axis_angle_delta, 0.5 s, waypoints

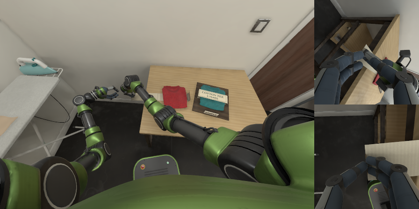R 675 129 20, 18 -9 -98, -17 -98 5, 0, tips 0 -7 145, 12 7 146, -12 7 147. L 654 226 103, 43 -64 -64, 36 -53 77, 12, tips 0 15 145, 12 -14 147, -12 -14 147. Base. Camera 102 -8 766, 51 -8 -85, -15 -99 0

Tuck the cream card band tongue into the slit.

right position: 0.0 -0.1 1.3; rotation: 0.99 -0.12 0.01 3.4; thumb: 0.0 1.4 -0.7; index: 0.0 -0.9 -0.4; middle: 0.0 -1.2 -0.6
left position: -0.1 0.1 -0.1; thumb: 0.0 0.0 0.1; index: 0.0 0.0 0.0; middle: 0.0 0.0 0.0
base: 0.0 0.1 0.0
